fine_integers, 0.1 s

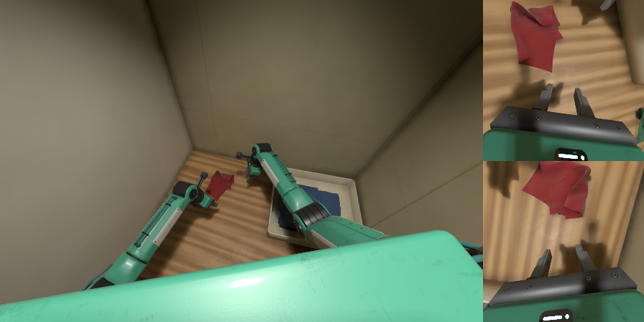R 656 -126 89, 2 28 -96, 100 -7 0, 50. L 532 72 97, 17 -38 -91, -71 -68 15, 44. Base. Head -9 52. Camera 130 -11 905, 61 -9 -79, -15 -99 0
65631,-12649,8895,-21469,-19997,-3064,5002,53178,7179,9655,25997,-10644,4425,4393,0,0,0,-1506,9019

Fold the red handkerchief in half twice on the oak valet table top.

65643,-12651,8889,-21487,-19981,-3052,5002,53355,7066,9666,26299,-10225,4352,4393,-4,4,2,-1488,9048
